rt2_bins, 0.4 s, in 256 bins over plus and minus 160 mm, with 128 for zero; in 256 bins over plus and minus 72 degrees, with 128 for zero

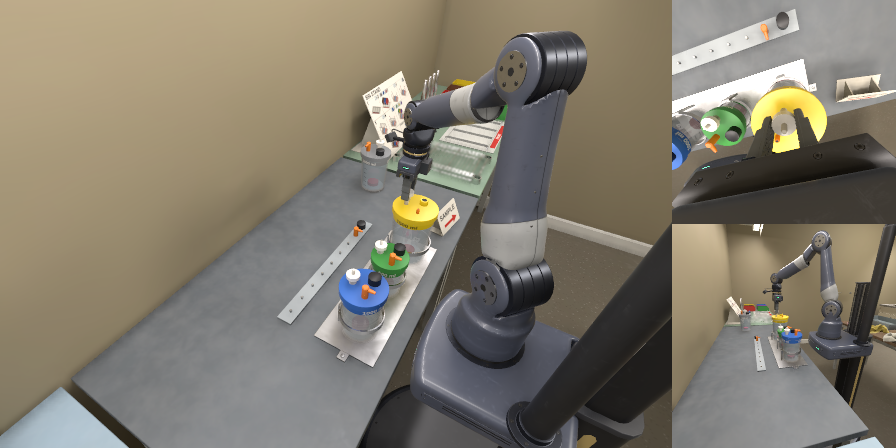R 360 -255 1082, 1 -1 -100, 1 -100 1, 30. Base. Camera 114 561 1636, 39 -67 -63, -86 -52 2

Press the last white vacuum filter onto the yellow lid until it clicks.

0 128 128 120 128 128 128 208 128 128 128
